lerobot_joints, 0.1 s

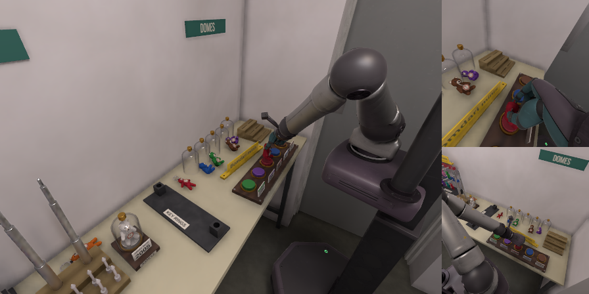R joints -83 55 -58 133 -11 5 134, 431 58 968, 42 10 -90, 31 -95 4, 9, tips 15 29 124, 16 62 125, 6 43 73, -10 40 65, -21 39 58. Torso joints 778. Base. Camera -43 797 1499, 62 -57 -54, -68 -73 0
{"j1.pos": -82.7, "j2.pos": 55.5, "j3.pos": -58.2, "j4.pos": 133.0, "j5.pos": -11.3, "j6.pos": 5.2, "j7.pos": 133.6, "grip.pos": 10, "thumb_x.pos": 15.4, "thumb_y.pos": 28.6, "thumb_z.pos": 124.3, "index_x.pos": 15.6, "index_y.pos": 62.2, "index_z.pos": 125.1, "middle_x.pos": 6.0, "middle_y.pos": 43.2, "middle_z.pos": 72.7, "ring_x.pos": -9.8, "ring_y.pos": 40.0, "ring_z.pos": 64.7, "little_x.pos": -21.0, "little_y.pos": 38.9, "little_z.pos": 58.3, "t1.pos": 777.6, "forward.pos": 0.0, "left.pos": 0.0, "turn_left.pos": 0.0}

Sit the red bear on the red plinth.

{"j1.pos": -83.5, "j2.pos": 56.9, "j3.pos": -58.1, "j4.pos": 133.8, "j5.pos": -10.3, "j6.pos": 3.8, "j7.pos": 134.6, "grip.pos": 8, "thumb_x.pos": 15.3, "thumb_y.pos": 29.2, "thumb_z.pos": 123.5, "index_x.pos": 15.5, "index_y.pos": 61.7, "index_z.pos": 124.7, "middle_x.pos": 6.0, "middle_y.pos": 43.2, "middle_z.pos": 72.5, "ring_x.pos": -9.9, "ring_y.pos": 40.1, "ring_z.pos": 64.5, "little_x.pos": -20.7, "little_y.pos": 38.9, "little_z.pos": 58.2, "t1.pos": 777.6, "forward.pos": 0.0, "left.pos": 0.0, "turn_left.pos": 0.0}
